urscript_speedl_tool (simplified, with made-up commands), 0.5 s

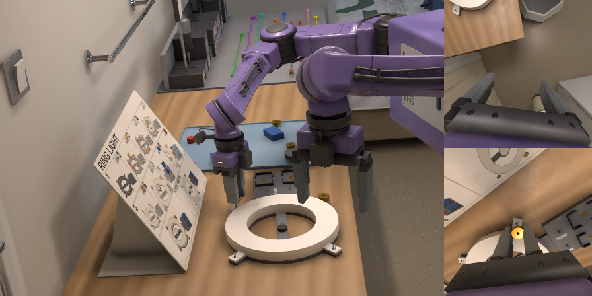R -61 816 1526, 0 100 0, 46 0 89, 25. L 114 587 1054, 0 100 0, 88 0 -48, 94. Base. Camera 868, -5 41 91, 99 12 0

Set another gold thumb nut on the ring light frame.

right: speedl(in_tool([0.003, 0.000, 0.019, 0.00, 0.00, 0.00]), a=5)
right: rq_move(212)
left: speedl(in_tool([0.000, 0.000, 0.000, 0.00, 0.00, 0.00]), a=5)
left: rq_move(0)
set_base([0.000, 0.000, 0.000])
